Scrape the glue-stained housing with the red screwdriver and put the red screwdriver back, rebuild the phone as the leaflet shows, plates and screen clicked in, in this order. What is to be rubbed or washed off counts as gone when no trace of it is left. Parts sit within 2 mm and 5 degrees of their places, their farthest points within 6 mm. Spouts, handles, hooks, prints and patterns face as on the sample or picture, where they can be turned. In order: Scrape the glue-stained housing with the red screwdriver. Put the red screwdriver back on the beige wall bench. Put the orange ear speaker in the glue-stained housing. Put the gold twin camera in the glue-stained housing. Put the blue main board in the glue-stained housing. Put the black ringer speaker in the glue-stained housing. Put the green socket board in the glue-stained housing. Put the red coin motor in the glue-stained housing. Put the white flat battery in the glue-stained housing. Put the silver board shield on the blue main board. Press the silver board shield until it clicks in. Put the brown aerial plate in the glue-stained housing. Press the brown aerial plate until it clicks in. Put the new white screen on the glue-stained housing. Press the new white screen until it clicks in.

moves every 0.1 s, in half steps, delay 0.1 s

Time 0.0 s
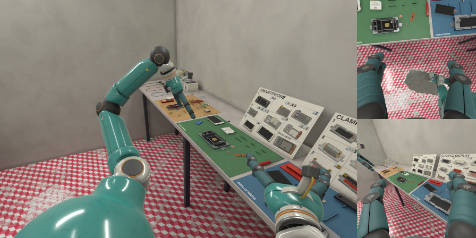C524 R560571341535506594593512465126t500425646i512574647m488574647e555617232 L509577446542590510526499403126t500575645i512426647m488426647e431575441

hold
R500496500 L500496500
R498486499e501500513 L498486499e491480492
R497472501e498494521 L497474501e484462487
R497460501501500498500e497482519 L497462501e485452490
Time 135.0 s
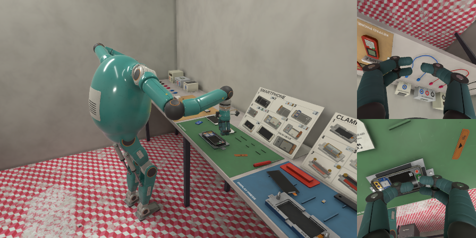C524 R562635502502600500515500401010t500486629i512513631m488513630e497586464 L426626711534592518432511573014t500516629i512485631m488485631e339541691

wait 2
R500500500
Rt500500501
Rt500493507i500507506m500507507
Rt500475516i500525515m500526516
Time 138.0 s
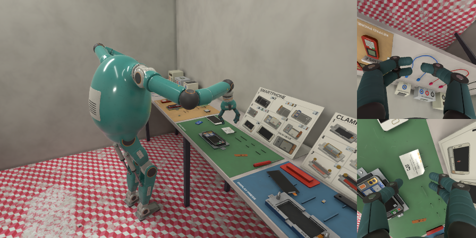C524 R580633535512599507599487509054t500462646i512533646m488533646e517578480 L426626711534592518432511572014t500516629i512485631m488485631e339541691

R517534534483462522500t500506499i500497500m500497500
R510540524490474513500t500501500i500499500m500499500
R505532511495488504500t500501500i500501500m500501500
R499520503
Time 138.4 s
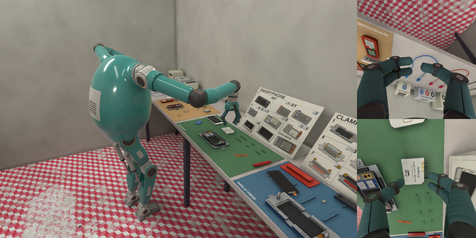C524 R582641540500600500596500529050t500465645i512532647m488533647e525583491 L426626711534592518432511573014t500516629i512485631m488485631e339541691

R500508500
hold
hold
hold
hold
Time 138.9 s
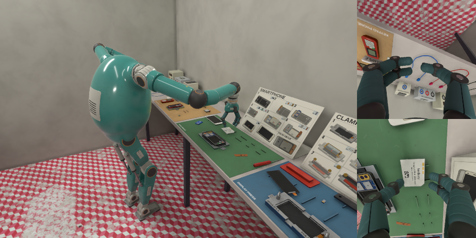C524 R582641540501600500596499529051t500465645i512533647m488533647e524584491 L426626711534592518432511573014t500516629i512485631m488485631e338541691

R498502501
R496508502
R494516500502500499500
R491522499502502499500
R492524501502502499500
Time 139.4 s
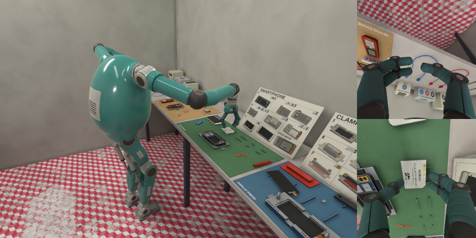C524 R580645540501600501596499528051t500465645i512533647m488533647e523585490 L426626711534592518432511573014t500516629i512485631m488485631e339541691

R494524502
R498518501
R500512500
R500506500
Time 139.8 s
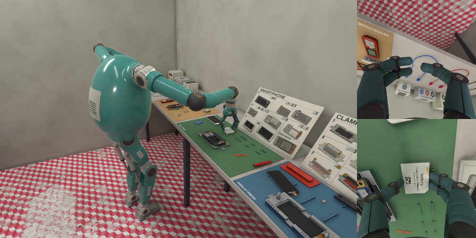C524 R580648540501600501596498528051t500465645i512533647m488533647e523587490 L426626711534592518432511573014t500516629i512485631m488485631e338541691

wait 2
Rt500504500i500496500m500496500
Rt500511500i500489500m500489500
Rt500503500i500497500m500497500
Rt500506499i500495499m500495499
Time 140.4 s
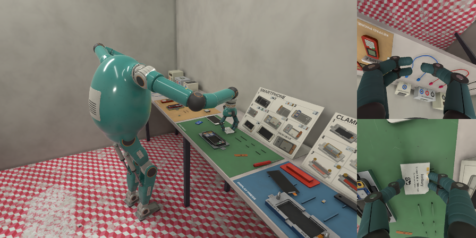C524 R580648540502600501596498528039t500472645i512527647m488528647e523587490 L426626711535592518432511573014t500516629i512485631m488485631e338541691

Rt500507499i500494499m500494499
Rt500508498
Rm500494499
Ri500494499
hold
R499502498
R499492498
R499476498
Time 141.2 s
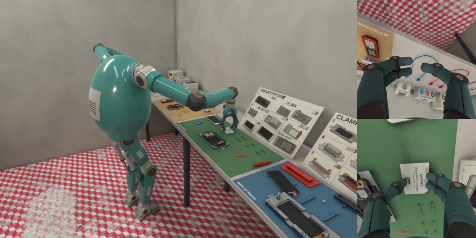C524 R580647540501600501596498528039t500472645i512527647m488527647e523586490 L426626711534592518432511572014t500516629i512485631m488485631e339541691

R499450498502500499500
R495432493503500497500
R482440477505498491500e481442454
R469462463508496488500e461434434
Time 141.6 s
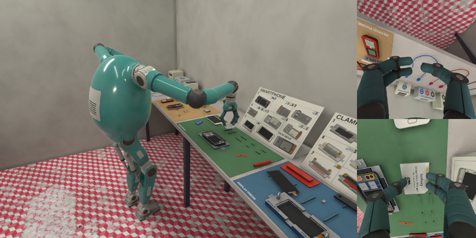C524 R578636538505600503596494529039t500472645i512527647m488527647e521578484 L426626711535592518432511573014t500516629i512485631m488485631e338541691

R462472455509496485500e446452429
R455482450506494489500e434490430
R447492442503492492500e425530436
R441500432498492496500e424538443
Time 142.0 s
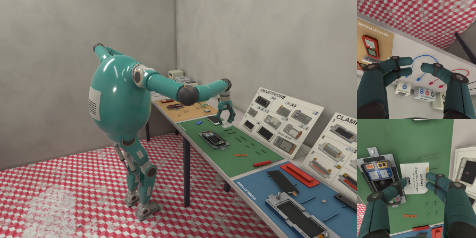C524 R568632528513599508593485533039t500472645i512527647m488527647e508575470 L426627711534592518432511573014t500516629i512485631m488485631e339541691

R435498423492492508500
R437508429489492515500
R453528446490494517500
R468544466491496515500
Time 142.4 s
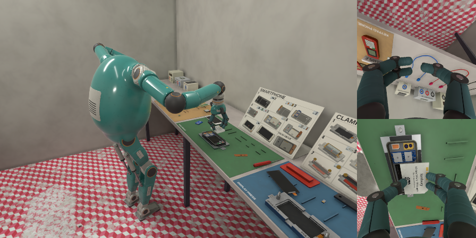C524 R556635513505600503592494539039t500472645i512527647m488527647e496578462 L426626711535592518432511573014t500516629i512485631m488485631e339541691

R485540485
R496526495
R500512500
hold
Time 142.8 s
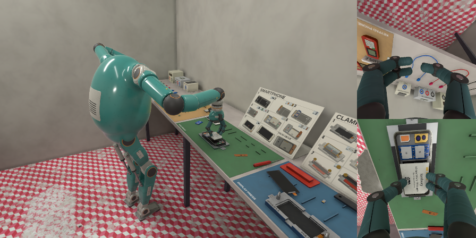C524 R554641511502600501592498540039t500472645i512527647m488527647e495579462 L426626711534592518432511573014t500516629i512485631m488485631e339541691

hold
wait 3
R503498501
hold
hold
